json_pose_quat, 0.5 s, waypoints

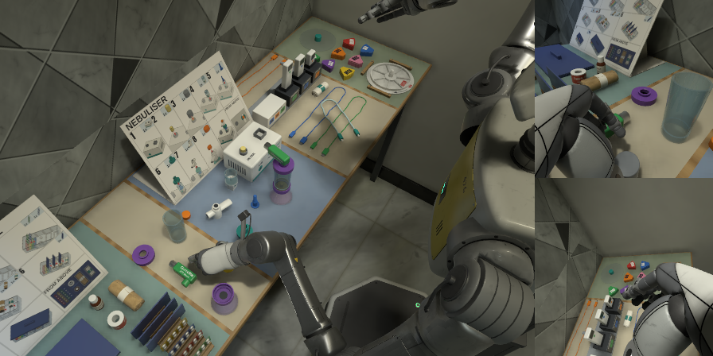R 413 -453 1305, 78 5 -63, -21 -92 -33, 104, tips 9 -10 133, 25 112 135, 7 113 135, -11 113 131. L 648 148 869, 45 -37 -81, -65 -76 0, 36, tips 13 -14 134, 16 -87 135, 7 -47 80, -11 -43 71. Base. Camera 331 572 1915, 19 -56 -81, -94 -35 2
{"right": {"position": [0.413, -0.453, 1.305], "rotation": [0.106, -0.886, 0.167, -0.419], "gripper": 0.104, "thumb": [0.009, -0.010, 0.133], "index": [0.025, 0.112, 0.135], "middle": [0.007, 0.113, 0.135], "ring": [-0.011, 0.113, 0.131]}, "left": {"position": [0.648, 0.148, 0.869], "rotation": [0.104, 0.894, -0.328, 0.288], "gripper": 0.036, "thumb": [0.013, -0.014, 0.134], "index": [0.016, -0.087, 0.135], "middle": [0.007, -0.047, 0.080], "ring": [-0.011, -0.043, 0.071]}, "base": [0.000, 0.000, 0.000]}

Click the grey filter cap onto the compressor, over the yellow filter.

{"right": {"position": [0.412, -0.452, 1.305]}, "left": {"position": [0.648, 0.148, 0.843], "rotation": [0.102, 0.895, -0.324, 0.288], "gripper": 0.026, "thumb": [0.013, -0.019, 0.134], "index": [0.016, -0.077, 0.135], "middle": [0.007, -0.047, 0.079]}, "base": [-0.001, 0.000, 0.000]}
